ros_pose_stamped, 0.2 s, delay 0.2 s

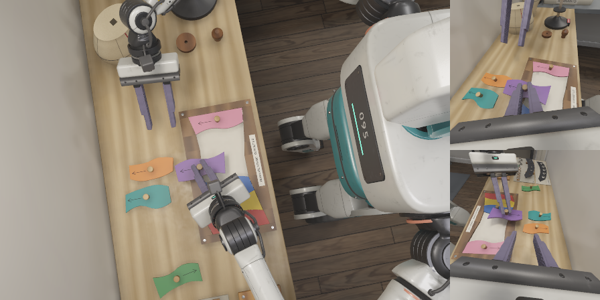R 538 -122 124, 3 68 -73, 100 -5 0, 46. L 462 -2 81, 25 -64 -73, -91 -41 4, 14. Base. Camera 409 109 1039, -2 -15 -99, -99 15 -1
right_pose: {position: {x: 0.5380, y: -0.1218, z: 0.1235}, orientation: {x: -0.674, y: -0.643, z: -0.264, w: 0.251}}
right_gripper: {position: 0.0463}
left_pose: {position: {x: 0.4623, y: -0.0021, z: 0.0808}, orientation: {x: 0.784, y: -0.499, z: 0.299, w: 0.216}}
left_gripper: {position: 0.0139}
base: {forward: 0.0000, left: 0.0000, turn_left: 0.000}

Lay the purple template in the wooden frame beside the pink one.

right_pose: {position: {x: 0.5380, y: -0.1218, z: 0.1237}, orientation: {x: -0.674, y: -0.643, z: -0.264, w: 0.251}}
left_pose: {position: {x: 0.4072, y: -0.0713, z: 0.0608}, orientation: {x: 0.786, y: -0.498, z: 0.293, w: 0.219}}
left_gripper: {position: 0.0003}
base: {forward: -0.0002, left: 0.0000, turn_left: 0.000}
